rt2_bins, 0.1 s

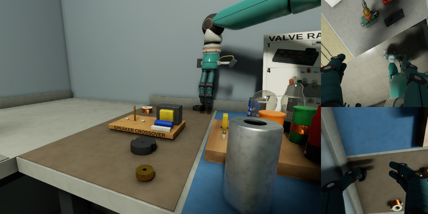R 538 -514 65, 1 0 -100, -48 88 0, 66, tips 0 -41 146, 12 41 147, -12 41 147. L 342 360 293, 0 0 -100, 0 -100 0, 126, tips 0 75 145, 12 -74 147, -12 -74 147. Base. Head -34 12. Camera 168 -53 148, 81 -55 -21, -57 -82 0

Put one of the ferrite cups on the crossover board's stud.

0 134 130 129 128 130 94 117 128 128 128 128 128 128 128 128 128 128 128 128 128 128 128 0 128 128 128 128 128 128 128 128 128 128 128 128 128 128
